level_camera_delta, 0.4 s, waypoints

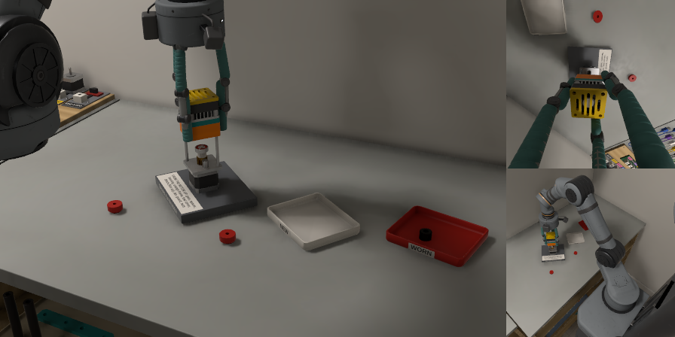R -100 401 945, 0 100 -1, -36 -1 -93, 60. Base. Camera 535, -1 46 89, 100 3 0

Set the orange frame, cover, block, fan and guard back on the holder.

R499528499500500500490 B500500500
